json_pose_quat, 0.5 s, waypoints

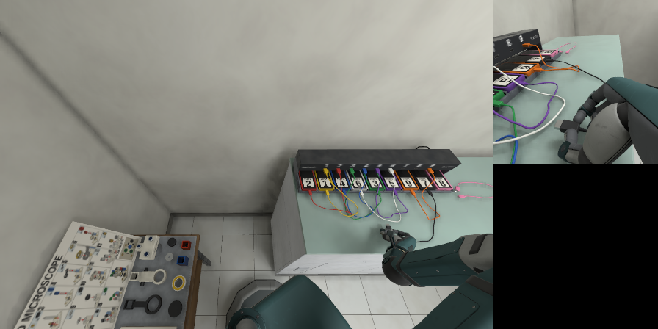R 573 131 28, 40 60 -69, 84 -55 0, 4, tips 19 33 107, 18 60 108, 6 43 64. Base. Head 60 55. Camera -24 235 784, 29 50 -82, 87 -50 0
{"arm": {"position": [0.573, 0.131, 0.028], "rotation": [0.184, -0.809, -0.438, -0.346], "gripper": 0.004, "thumb": [0.019, 0.033, 0.107], "index": [0.018, 0.060, 0.108], "middle": [0.006, 0.043, 0.064]}, "base": [0.000, 0.000, 0.000], "head": [1.046, 0.959]}

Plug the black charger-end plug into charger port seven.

{"arm": {"position": [0.579, 0.133, 0.041], "rotation": [0.186, -0.811, -0.436, -0.343], "gripper": 0.000, "thumb": [0.019, 0.042, 0.102], "index": [0.020, 0.051, 0.103], "middle": [0.006, 0.046, 0.062]}, "base": [0.000, 0.000, 0.001]}
